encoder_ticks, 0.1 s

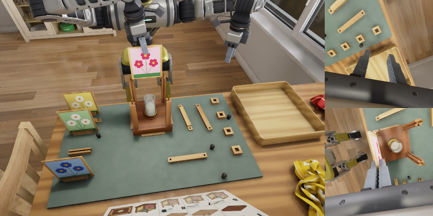R joints 121 24 -87 100 -58 90 -10, 361 -16 342, 1 17 -99, 100 -2 0, 3. L joints 126 70 -103 110 -72 105 -89, 370 329 283, 0 0 -100, -77 64 0, 36. Torso joints 411. Base. Camera 993 -46 732, -65 10 -75, 15 99 0
3422,2321,1058,3183,1390,3072,1937,3,3477,2847,875,3301,1233,3246,1036,36,411,0,0,2048

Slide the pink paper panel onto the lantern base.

3417,2323,1055,3190,1385,3066,1939,0,3477,2847,875,3301,1233,3246,1036,36,411,0,0,2048
